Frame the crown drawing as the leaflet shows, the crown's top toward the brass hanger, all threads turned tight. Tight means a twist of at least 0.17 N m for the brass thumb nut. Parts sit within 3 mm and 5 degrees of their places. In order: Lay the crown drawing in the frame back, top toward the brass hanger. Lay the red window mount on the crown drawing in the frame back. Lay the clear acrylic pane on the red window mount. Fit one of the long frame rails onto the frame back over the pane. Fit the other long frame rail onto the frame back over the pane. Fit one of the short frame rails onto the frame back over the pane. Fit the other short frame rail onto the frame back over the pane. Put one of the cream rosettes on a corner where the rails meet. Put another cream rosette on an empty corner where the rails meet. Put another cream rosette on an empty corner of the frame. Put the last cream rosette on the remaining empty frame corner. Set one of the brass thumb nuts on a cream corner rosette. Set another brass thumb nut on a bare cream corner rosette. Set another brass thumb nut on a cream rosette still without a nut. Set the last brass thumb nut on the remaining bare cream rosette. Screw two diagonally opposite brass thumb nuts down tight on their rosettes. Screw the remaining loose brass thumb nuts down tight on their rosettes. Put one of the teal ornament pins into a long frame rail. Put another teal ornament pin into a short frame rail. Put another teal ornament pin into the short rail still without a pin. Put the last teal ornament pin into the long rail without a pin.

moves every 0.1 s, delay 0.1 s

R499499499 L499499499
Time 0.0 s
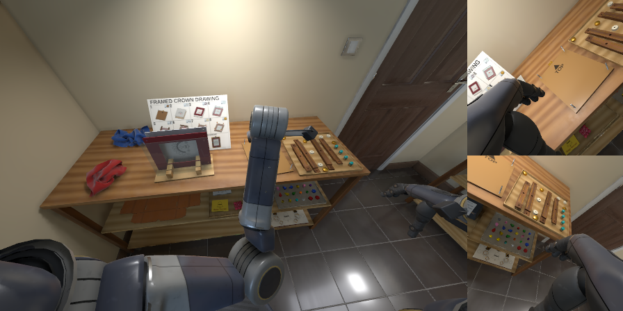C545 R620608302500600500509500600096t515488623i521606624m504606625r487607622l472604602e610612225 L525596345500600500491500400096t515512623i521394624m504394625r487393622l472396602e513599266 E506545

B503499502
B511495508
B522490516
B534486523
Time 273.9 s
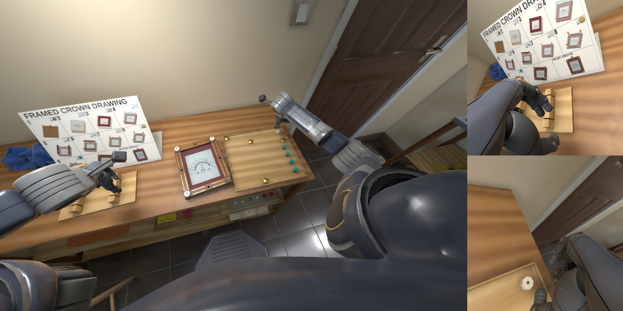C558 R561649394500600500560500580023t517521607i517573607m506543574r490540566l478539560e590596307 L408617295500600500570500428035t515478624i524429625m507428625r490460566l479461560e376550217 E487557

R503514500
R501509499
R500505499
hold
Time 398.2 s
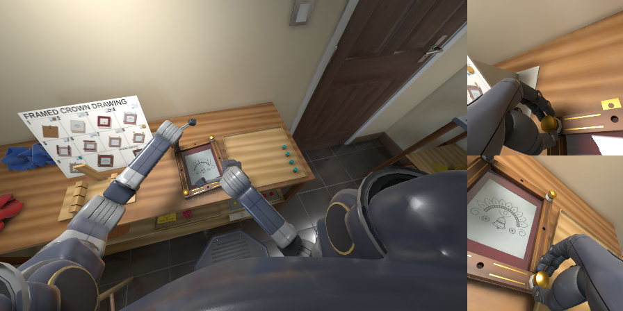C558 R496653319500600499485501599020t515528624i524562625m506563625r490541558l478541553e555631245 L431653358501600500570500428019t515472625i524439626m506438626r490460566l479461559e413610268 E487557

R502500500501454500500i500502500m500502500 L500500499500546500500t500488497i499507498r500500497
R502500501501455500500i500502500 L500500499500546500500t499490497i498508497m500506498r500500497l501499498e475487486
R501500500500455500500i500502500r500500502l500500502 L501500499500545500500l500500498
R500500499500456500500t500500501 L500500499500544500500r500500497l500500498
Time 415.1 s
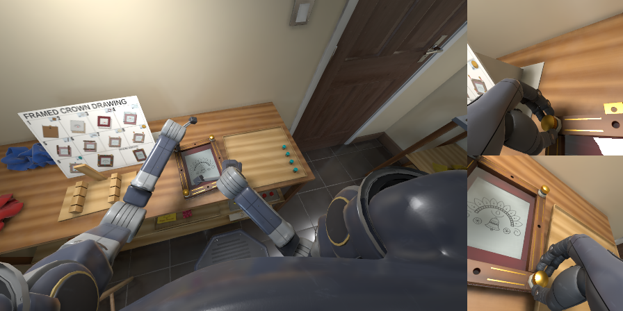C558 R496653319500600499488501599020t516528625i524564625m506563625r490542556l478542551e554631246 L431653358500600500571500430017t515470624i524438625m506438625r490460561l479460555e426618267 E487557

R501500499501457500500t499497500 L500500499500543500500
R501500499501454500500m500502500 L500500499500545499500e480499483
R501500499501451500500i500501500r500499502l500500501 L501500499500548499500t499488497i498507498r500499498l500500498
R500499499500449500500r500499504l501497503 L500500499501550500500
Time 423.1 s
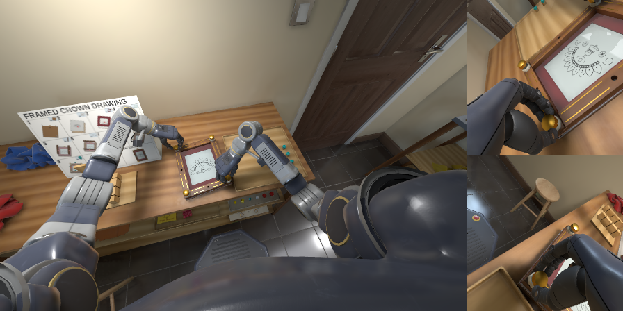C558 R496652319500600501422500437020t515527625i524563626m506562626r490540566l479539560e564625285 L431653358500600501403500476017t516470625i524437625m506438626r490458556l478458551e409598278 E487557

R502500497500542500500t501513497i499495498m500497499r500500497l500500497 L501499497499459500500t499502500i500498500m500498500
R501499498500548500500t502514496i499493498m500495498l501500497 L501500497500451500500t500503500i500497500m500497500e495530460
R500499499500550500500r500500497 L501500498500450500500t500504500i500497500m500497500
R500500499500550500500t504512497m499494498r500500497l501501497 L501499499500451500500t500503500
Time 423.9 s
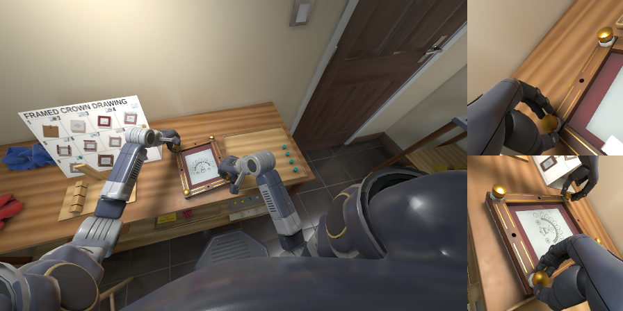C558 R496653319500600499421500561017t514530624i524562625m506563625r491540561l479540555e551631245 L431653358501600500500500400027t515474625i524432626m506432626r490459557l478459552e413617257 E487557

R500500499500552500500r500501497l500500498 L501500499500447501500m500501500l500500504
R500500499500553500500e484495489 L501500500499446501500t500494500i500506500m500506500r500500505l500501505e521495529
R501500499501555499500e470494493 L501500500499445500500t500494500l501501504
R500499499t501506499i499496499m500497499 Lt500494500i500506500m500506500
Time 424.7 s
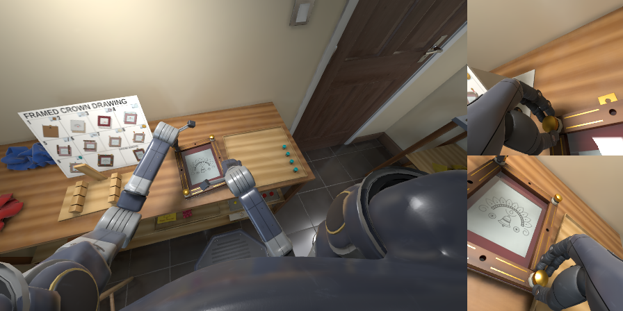C558 R496653319500600499466501594020t515529625i524565626m505564626r491540558l479540553e545628233 L431653358501600500554500416020t516472625i525438626m506438626r490460566l479461559e423619264 E487557

R500499499501448500500m500503500 L501500498500553500500t500484496i498507497m500506497r500500497
R500499500501449501500t500499500i500501500r500500502l500500502 L501500499500552500500m500507498l501500497
R500499499500450501500 L501500499500551500500r500500497
R501500499499450500500m501500500r499501504 L500500499500550500500t499487497i499508498r500500497l501499498
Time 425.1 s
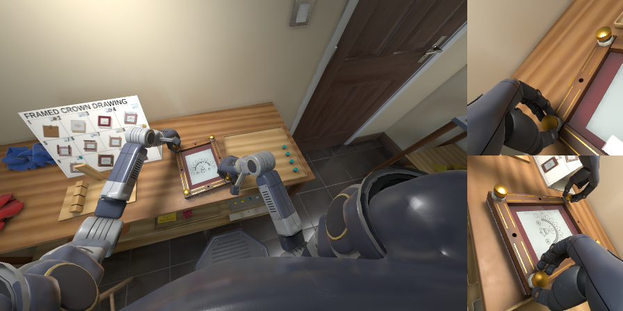C558 R496653319500600501415500552025t515527625i524567626m505567626r491540559l479540554e551631244 L431653358500600500490500401017t516470624i524437626m506438625r490460563l479461557e414617258 E487557

R501501499499450500500r499500504l500500502e528497563 L500500499500550499500l500500498
R501500499499450500500t500502500i500498500m501499500r500500504l501499505 L500500499500551499500r500500497l500500498
R502500499500451499500i500494500m500494500r500500504 L500500499500551500500l500500498
R501500498500452499500 L501500499500549500500
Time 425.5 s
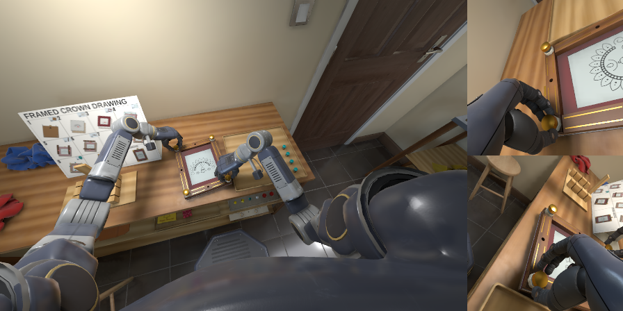C558 R496652319500600501404500471024t515527625i524566626m507567626r490540564l479539558e561630270 L431653358499600500419500441017t516470625i524437626m506438626r490460560l479460554e407607267 E487557

R501500499499464500500i500494500m500494500 L501499499500536499500t499491498i499505499m500504499r500500499
R501500499499497500500t500503499i500498499m500499499 L501499498500501499500t500498500i500501500m500501500r500500501l500500501
R501500498500527500500t500507498i499496498m500497498r500500499l500500499 L501500498500469500500t500501500i500499500m500499500e489520471
R501500498500542500500t501511497i499494498m500496498r500500497l500500497 L500499497500454500500t499502500i500498500m500497500
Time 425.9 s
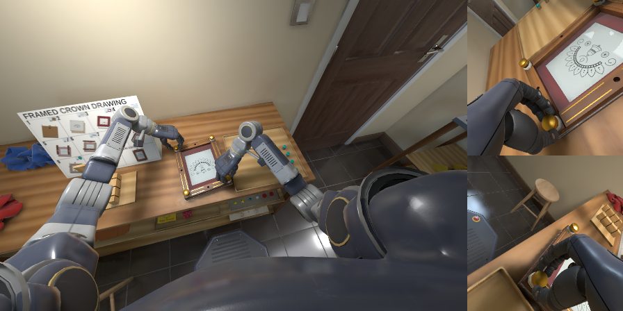C558 R496652318500600500416500446019t515528625i524562626m506563626r490540566l479539560e564625284 L431653358500600500407500463019t516471625i525437626m506438626r490460559l479460554e409599276 E487557

R500500499500546501500t502512497m500494497 L501499497500449499500t500503500i500496500m500496500e503533462
R500500499500546500500t503512497r500500497 L501499499500448499500t500504500i500496500m500496500
R501499499500545500500t504512497r500500497l501501497 L501499500500448499500m500498499e519527477
R501499499501545500500m499494498 L501499500500449500500r500500501l500500501
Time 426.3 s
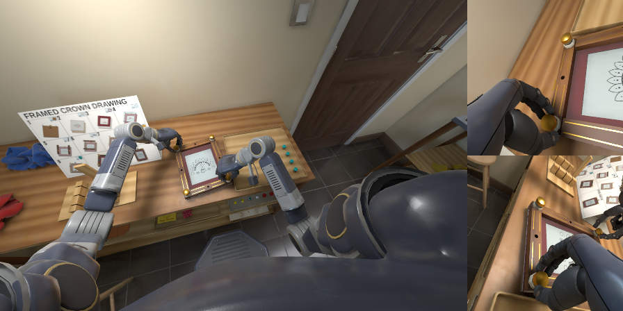C558 R496653319500600500400500501017t513530624i524561625m507563625r490540563l479539557e559631262 L431653358500600500449500414025t515473625i525433626m506433626r490460560l478460554e409612261 E487557

R501499499501545500500r500500497 L501499499500449501500t500500499i499500499r500500502l501501502
R500499499500545500500t504511497r500500497l500500498 L501499499500448501500r500499503l500501504
R500500500500547500500e484492464 L501500500500446500500m500501500r500499503
R501500500500549500500i498494498r500501497l500500498 L501501500499445500500t500495500i500505500m500505500r500500504l500500503
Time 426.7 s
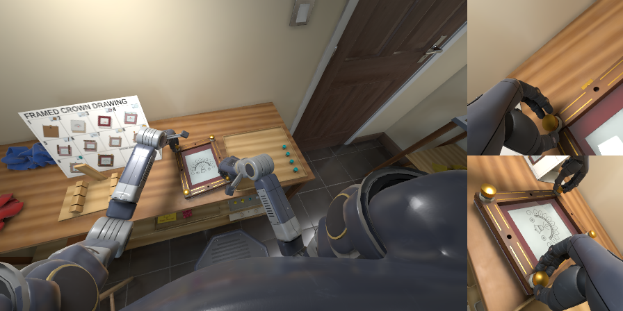C558 R496653319500600499428500570017t514530624i524562626m506563625r490540559l479540554e550631241 L431653358501600500533500406027t515474624i524432625m506432625r490460563l479461557e419620258 E487557

R501499499501549500500e488495484 L500500500499444501500i500504500
R501499499501541500500 L501499499499452501500i500505500m500505500
R501499500501523500500t505510498r499501499l500501499 L502498499499474501500t500500499i500505500m500505500
L501499499499492501500t500501500m500505500
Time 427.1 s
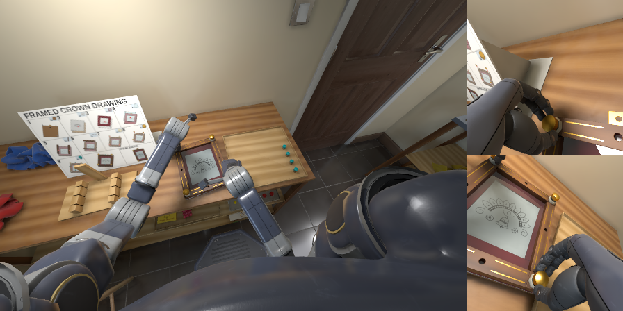C558 R496652319499600500483500599017t513530624i524562626m506563625r490541557l479540552e545628233 L431653358501600501587500451020t515472625i524436625m506437626r490460566l479461559e428617270 E487557

Lt500497499i500501500m500501499
Rt506512497r500502499l500501499 Lt501491498i499501499m500502498r500500499l500500499
Lt501486497i499503499m500504498r500500497l501500497
Lt501486497i499505498m500506498
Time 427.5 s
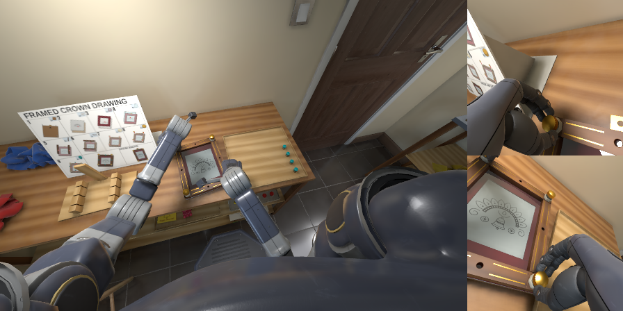C558 R496652319500600500485500599018t514529624i524561625m506563625r490542556l478542551e544628233 L431653358500600500589500454019t515471624i524437626m506438625r490460565l479461559e429616272 E487557

R502499499 Lt501488497r500500497
Li499506498m500506497r500500497l501499497
L501500499
Lr500500497
R502500499500501500500 Lr499500497l500500498
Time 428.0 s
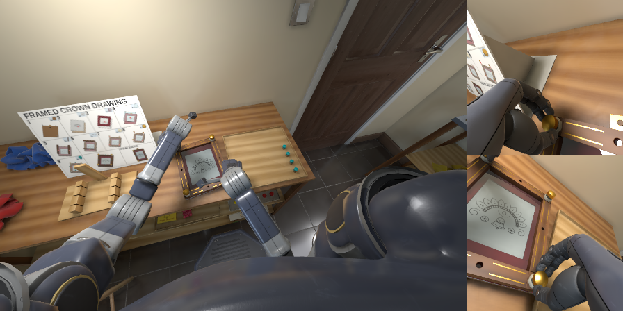C558 R496652319500600500485500599018t515530624i524562626m506563625r490543556l478542551e544628233 L431653358500600500589500454017t515470624i524437625m507438625r491460561l480460555e429616272 E487557

Rt504510497i499495498m500495498 Lt501487496m499507497l500500498
R501500499t502504499i500498499m500498499 Lt502479493i498510497m499511496r499499498
R501501499t500499500i500501500m500501500 L500500499t503472489i497514495m499514494l500499499
Rt500498500i500502500m500502500 Lt504472489r500499499
R500501499500499500500t500497500i499503500m500503500 L500500499t504471489i498515495m499514494r500499499l500499499
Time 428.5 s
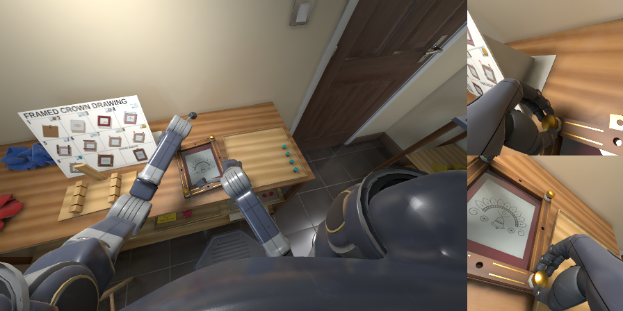C558 R496653319500600500486500599019t514529624i524562625m506563625r490543556l478542551e544628233 L431653358500600500588500453016t515469624i524438625m506438625r490459558l479460552e429616272 E487557

R500501499500484500500t500497500i499503500m500503500e504499499 Lr500499499l500499499
R500501499500465500500 Lr500499499
R501500499500455500500t500499500i500502500r500499502l500499501 L500502499
R501499499500453500500t501500500r500497503l501498503 L500504499
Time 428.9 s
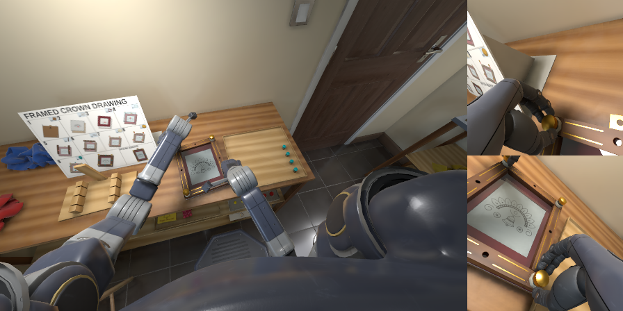C558 R496654319500600500462500592025t514526624i523566625m506567625r490543556l478542551e546628233 L431653358500600500588500453015t515469624i525438625m505439625r490458557l478458551e429616272 E487557

R500499499500453500500t501501500r500498506l501498506 L500504499r500499499
R499499499500452500500r500500504 L500504499
R499499499500452500500r500500503
R499500499500452500500t500502500i500497500m500497500r500499505l500499504
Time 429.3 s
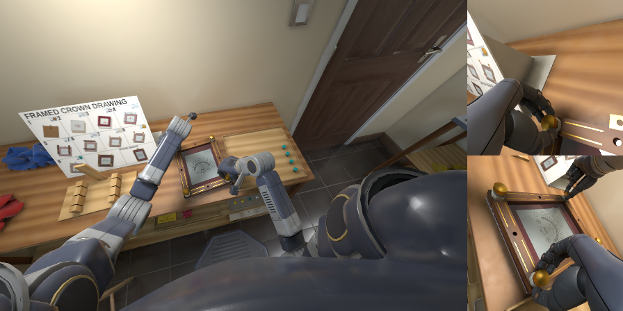C558 R496653319500600500411500545026t515526624i524567625m506567625r490541561l479540556e552631247 L431653359500600500588500453015t515469624i525439625m505439625r490458556l478458551e429616272 E487557

R500501499500452500500t500505500i500495500m500495500e526496559
R500500499499454500500i500495500m500495500
R501500499499469500500t500499500i500495500m500495500
R500500499499487500500t500503499i500498499m500498499
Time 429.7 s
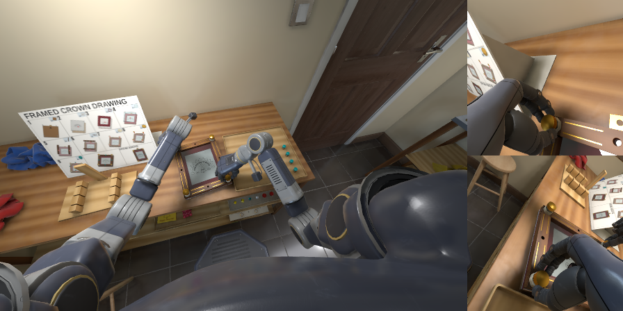C558 R496653319500600501401500484021t515528624i524564626m506564626r490540566l478539560e561630271 L431653358500600500588500453015t515469624i525439625m505439625r490458556l478458551e429616272 E487557

Rt501515495i499492497m500493496r500501498l501501498
Rt502526491i498489496m500489495r500500497
Rt503529489i498487495m500487494l501501497
Ri498487495r500500497l501500497
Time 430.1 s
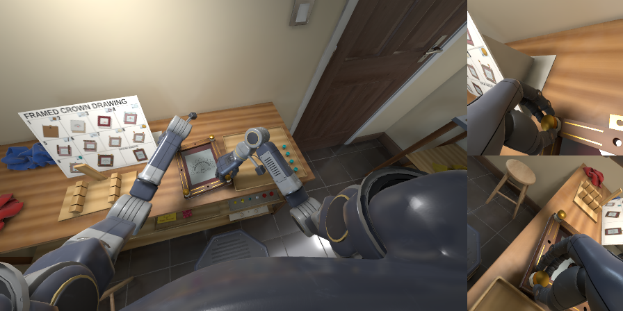C558 R496653319499600500406500465017t515530624i524562625m506562625r490540565l479539559e562629275 L431653358500600500588500453015t514469624i525439625m505439625r490458556l478458551e429616272 E487557

R500501498i498486495m499486493r500500497
R500503498r500500497l500500498
R500504498m499486494r500500497l500500498
hold
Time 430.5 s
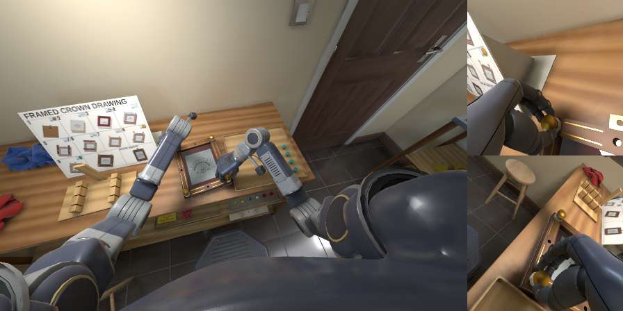C558 R496653319499600500406499465015t515531624i525561625m506562624r490540561l479540556e562629275 L431653358500600500589500453015t514469624i525439625m505439625r490458556l478458551e429616272 E487557

Rm500487495r500501497l500501498
hold
R500503498500501499500l500501498
R500503499500508499500 L500504499500508500500e494502494
R500503499500517500500m500487494r499501499l500501498 L500504499500517500500e489505487
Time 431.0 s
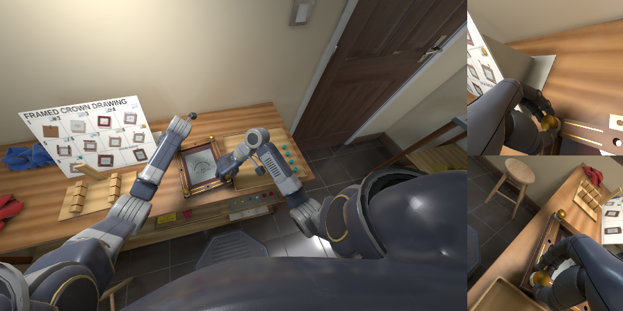C558 R496653319499600500406500467015t515531624i525561625m506562625r490541558l478541552e562629275 L431653358500600500588500452015t514469624i525439625m505439625r490458556l478458551e429616272 E487557

R500503498500522500500 L500503498500522500500
R500503499500523499500 L500504499500523500500t502471488i497515494m501512494
R500503499499517499500t506527489m499486494r500501499 L501504499500516500500
hold
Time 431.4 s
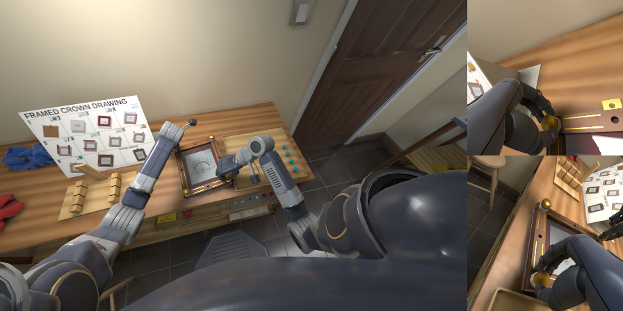C558 R496653319499600501400500493015t512531624i525560625m507563625r490542557l478542551e559631265 L431653359500600501572501430015t517469624i525439625m505440625r490458556l478458551e425618266 E487557

R500503500500502500500
Rt509527489m499485493r500501499
L501503499499501499500
R500503500500505500500 L501503499499506499500
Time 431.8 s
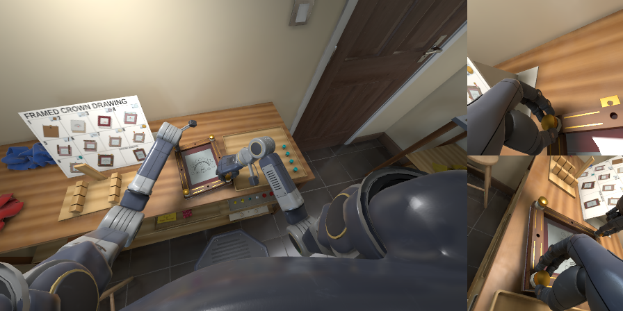C558 R496653319499600501400499499015t513531624i525560625m506563625r490543556l478542551e558632263 L431653358500600501568501426015t516469624i525438625m506439625r490458556l478458551e424619265 E487557

R500502500500511500500 L501504499500510500500
R500502499499510499500 L501503499500509500500
hold
Rt510528489 Lt500472489m500512495
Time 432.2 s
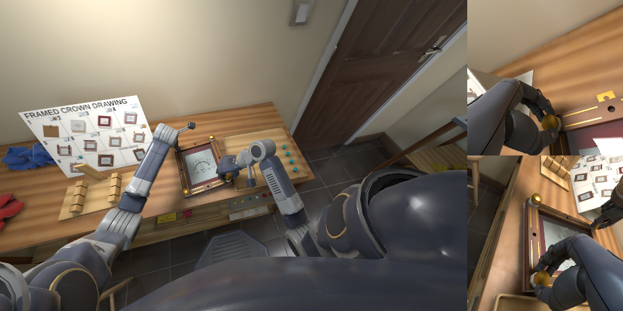C558 R496653319499600500400499509015t512531623i525560625m505562625r490543556l478542551e557632259 L431653358500600500560500420015t517469624i525438625m506439625r490458556l478458551e423619263 E487557

R500503500500501500500
hold
hold
R500502499500511500500 L501504500500510500500
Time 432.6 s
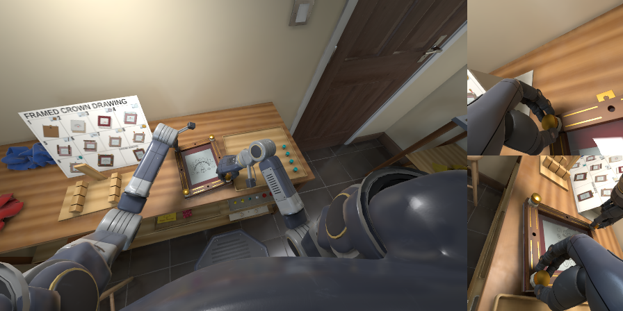C558 R496653320499600500400499510015t513531624i525560625m505562624r490543556l478542551e557632259 L431653358500600500560500420015t517469624i525438625m507439625r490458556l478458551e423619263 E487557

R500502499500519500500 L501504500500519500500
R500502499500514500500 L501503499500514500500
Lt499471488
Rt508528489i496486495m500487495
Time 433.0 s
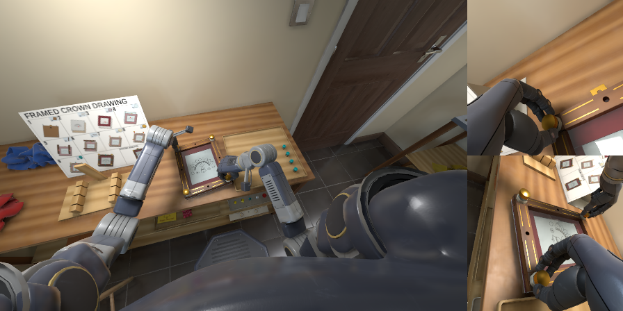C558 R496653320499600501404499526015t515531624i525561625m505562624r490543556l478542551e554632253 L431653359500600500545500411015t517469624i525438625m507439625r490458556l478458551e422620261 E487557

L502503499500501500500
hold
hold
R500501499t504515496i499493498m501493498 L502501500t500485496i498508498m499506498
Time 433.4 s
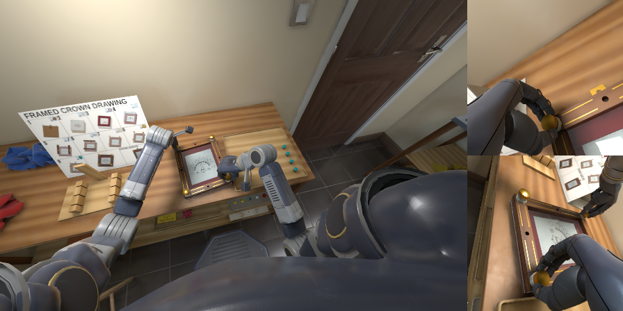C558 R496653319499600500404499526016t516531624i523561625m505561625r490543556l478542551e554632253 L431653358500600501545500411015t515469624i525439625m507439625r490458556l478458551e422620260 E487557

R500499499t499500500i501500500m500501500 L502500500t501500500i500501500m500501500
R500499499t500499500i500501500m500502500 L502500500t500502500i500499500m500499500
Rt500506499i500498499m501498499r500497510l501497509 L502500500500499500500t500493499i499502500m500502500r500502510l501503508
R501499499500501500500t502518495i499493498m501492497r500498508l501498507 L502500499500489500500t501480495i498508498m499507497r500502508l501502507
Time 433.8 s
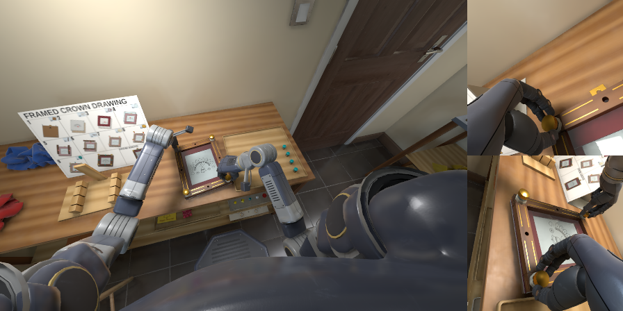C558 R496653319500600500404499527019t515529624i524563625m505563625r490543556l478542551e554632253 L431653358500600500545500411019t516471625i525438625m507438625r490458556l478458551e422620260 E487557

Rt503525493i498489497m500489496r500499504l501499503 L502499499500480500500t503470490i497513496m499513495r500501504l500501503
Rt503523493r500500497l501501498 L501499500500484500500t504468487i497515494m499515493r500500497l500500498
Rm499488495r500500497 Li497515494m500516492r500500497l501500498
Rt503522492i498489496r500500497l500500498 Lr500500497l501499498
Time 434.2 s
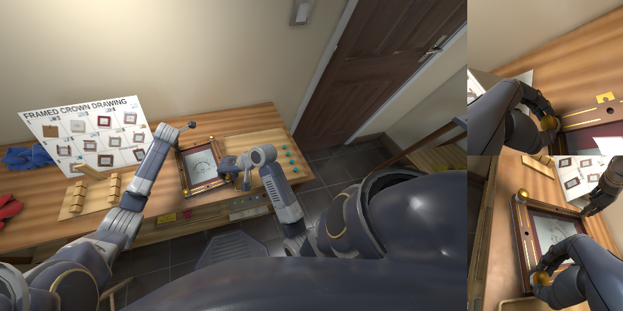C558 R496653319500600500404500527016t515531624i524562625m506563625r490541561l479540556e554632252 L431653358500600500561500421016t513469624i524439625m506437626r490459562l479460556e424619263 E487557

Rt504525491i498487496m500487495r500501497l500500498 Lt507469487r500500497l501499498
Rt504528489i498486495m500486494l500500498
R500500499t505530487i498485494m500485493r500501498l500501498 L501500499m498516493r500499497l500500498
R500502499r500501498 L501502499
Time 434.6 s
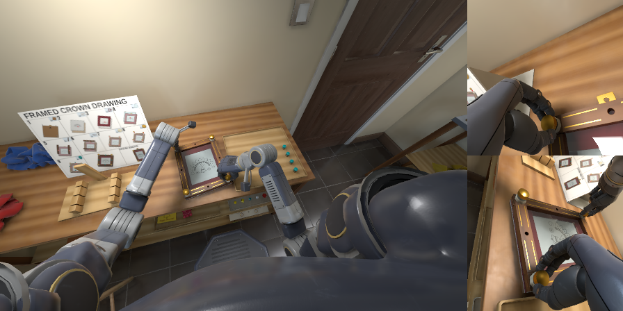C558 R496653319500600500404500527016t515531624i524562625m505562625r490541558l479540553e554632252 L431653358500600500562500422015t513469625i524439625m507438625r490459558l479460553e424619264 E487557

R500504499l500501499 L501503499
Rr499501499l500501499 L500504499t508469487r499499499l500499499
hold
hold
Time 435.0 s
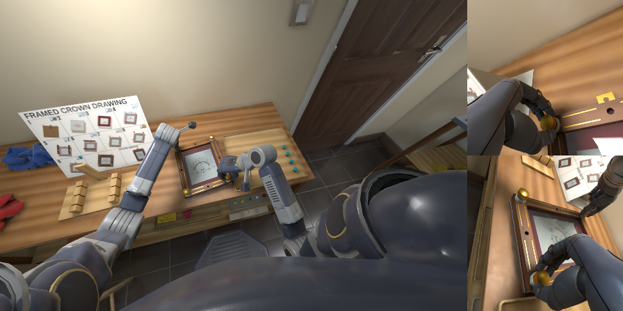C558 R496653319499600501404499527015t515532624i525561625m505562625r490542556l478541551e554632252 L431653359500600500562500421015t513469625i524439625m506438625r490458557l479459552e424620264 E487557

R500503499500510500500 L500503500500509500500e494500495
R500503499499519500500 L500503500500519500500
R500503499499523499500 L500503499500523500500
R500502500500522499500t507530487 L501503499500522500500
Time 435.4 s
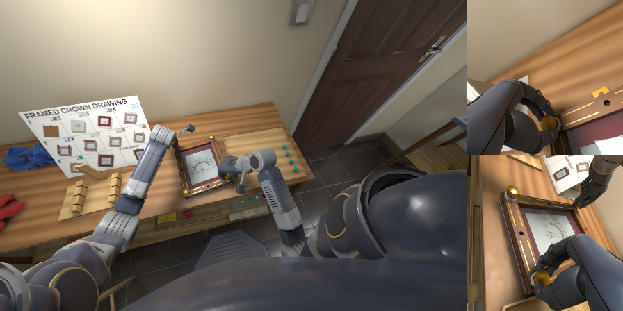C558 R496654319499600500408499540015t514532624i525561625m506563625r489543556l478542551e552632248 L431653359500600500551500414015t515469625i524439625m506439625r490458556l478459551e422620262 E487557

R500502500500514500500 L502503500500514499500
hold
Rt508530487 Lt500469487m500512495r500499499
R500502500500501500500 L502503500500501500500
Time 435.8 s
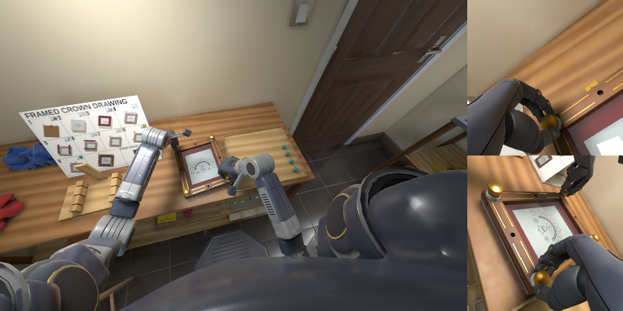C558 R496654320500600500419500558015t514531624i525561625m506562625r489543556l478542551e550631243 L431653359500600501532500405015t519469625i524438625m505440625r490458556l478459551e420620259 E487557

hold
Lt499468487
R500503500500501500500 L502503500500501500500
R500503500500506500500t509531487i496486495 L502503500500506500500
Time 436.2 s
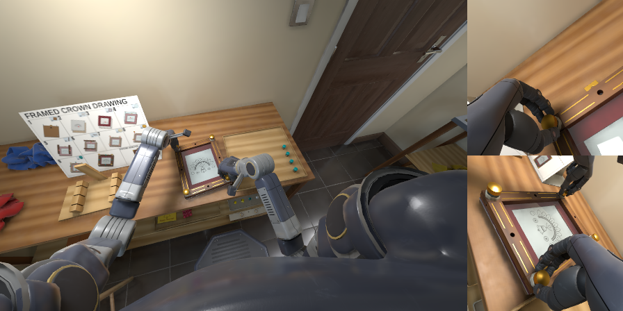C558 R496654320500600500419499559015t514531624i525561625m506562625r489543556l478542551e550631242 L431653359500600501532501405015t519469625i524438625m506440625r490457556l478459551e420620259 E487557

R500502500500510500500 L502503500499511500500t498468487
R500502499499508500500 L502503500499508500500
R500503499
L502503499500501500500
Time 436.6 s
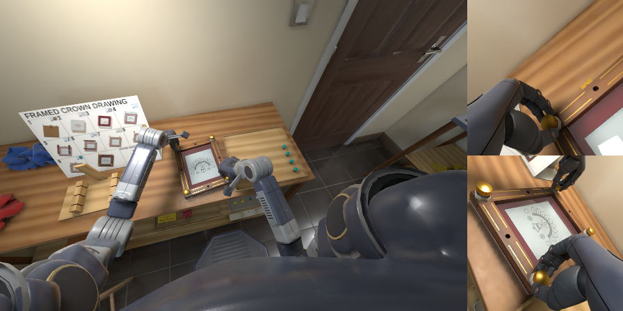C558 R496654320499600500425499567015t518531624i524562625m505561625r489543556l478542551e549630240 L431653359500600500522500402015t517469625i524438625m506440625r490457556l478459551e419620259 E487557

Rt504531487m500487494
hold
Lt499468487m500513494
R500502499500501500500 L502503499500502500500
R500502499500506500500 L502503499500510500500
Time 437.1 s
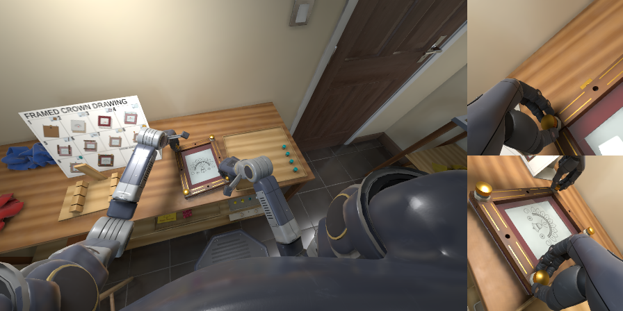C558 R496654320499600500425499567015t518531624i524562625m506561625r489543556l478542551e549630240 L431653359500600500522500402015t517469625i524438625m506440625r490457556l478459551e419620258 E487557

R500502499500511500500 L502503499500517500500
R500502499500508499500 L501503500500514500500
L501503500499506499500t499469486i497514495
R500503500500501500500
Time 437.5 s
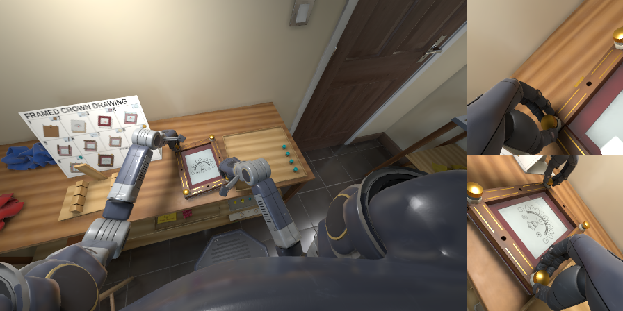C558 R496654320500600500433500574015t516531624i524562625m506562625r489543556l478542551e548630238 L431653359500600501505501400015t516469625i524438625m506439625r490457556l478459551e417619258 E487557

L502503499
hold
hold
R501500500t505524491i498489496m500490496 L501501499t498476491i499511496m500510495
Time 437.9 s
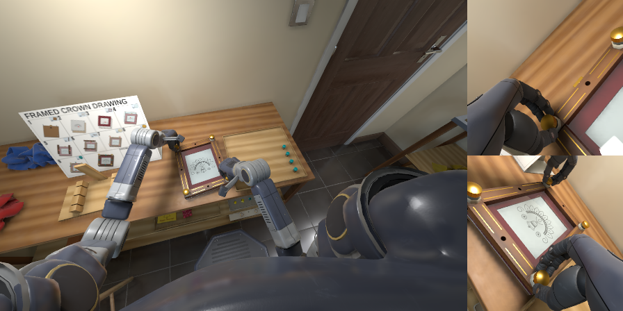C558 R496654320500600501433499574015t516531624i524561625m506562625r489543556l478542551e548630238 L431653359500600500504500400015t516469624i523438625m506439625r490457556l478459551e417619258 E487557

R501499500t502508498i499496499m500496499 L501499499t499492498i500504499m500504499
R500499500t500499500i500501500m500501500 Lt500501500i500499500m500499500
Rt500506499i499499500m500498500r501498510l501497508 L501499499500498500500t500502500i499498500m500498500
Rt501519495i498493498m500493497r501498508l501498506 L501499499500483500500t500503500i499497500m500497500e505501502
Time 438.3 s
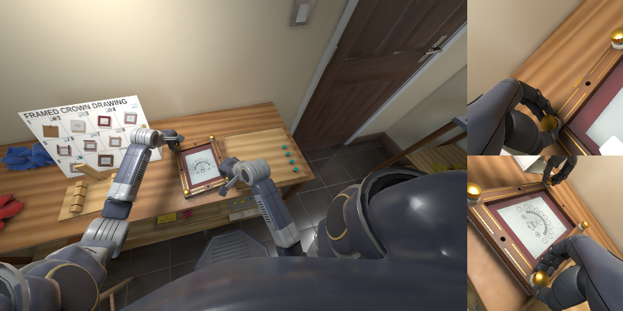C558 R496653319500600500433500574019t515529625i524562625m506563625r490542556l478542551e549630237 L431653358501600500505500400019t516471625i524437625m506438626r490457556l478459551e417619257 E487557

Rt503530489i498487496m500488495r500499504l501499503 L501500499500467500500t499493499i500503500m500503499r500502510l501502508
Rt504533487i498486495m499486494r500500497l501501498 L501500499500460500500t500481495i499509498m500509497r500502508l501502506
Rr500500497 L500499499500461501500t502471490i498514496m500514494r500501504l500501503
Ri497486495m499486493r500500497l500501498 L500499500500475501500t504470488i498515495m500517493r500500497l500500498
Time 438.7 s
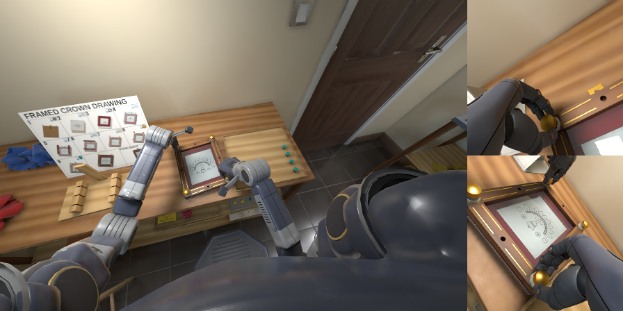C558 R496653319500600500433500574015t515531624i525561625m506562625r490541561l479540555e548630237 L431653358501600500550500413018t514469624i524437626m506436626r490459563l479461557e422620260 E487557

Rr500500497l500500498 Lr500500497
Rl500500498 L499499499500498500500t507471488i498514495m499517492r500500497l501499498
Lr500499497l501499498
R501501500t505531487r500501498l500501498 Ll501499498
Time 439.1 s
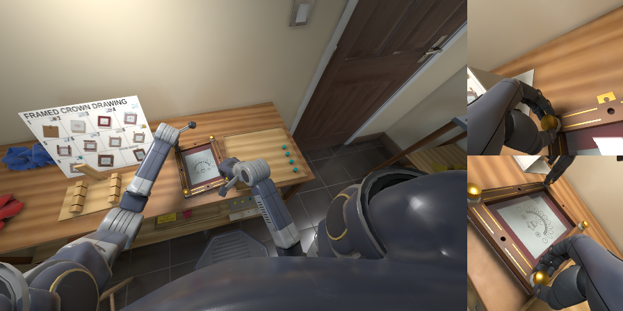C558 R496653319500600500433500574015t514531625i524561625m505562625r490540558l479540553e548630237 L431653358500600500562500422016t514468624i525438625m507437626r490459560l479460554e424619264 E487557

R501503500
L500501499m499516493r500499498l500499498
R500503500r499501499l500501499 L500503500
L500503500t507470488
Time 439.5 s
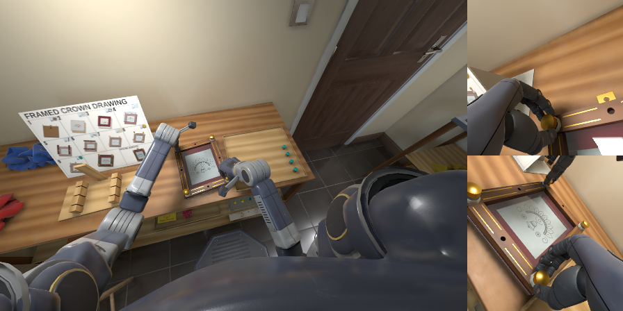C558 R496654319500600501433499574015t515531625i524561625m506562625r490541557l478541551e548629237 L431653358500600500562500422015t514468624i525438625m506438625r490458557l479459552e424619264 E487557

hold
hold
R500502500499510500500e494498493 L500503499500510500500
R500502500499520500500 L500503499500520500500t508470487r499499499l500500499e490502489
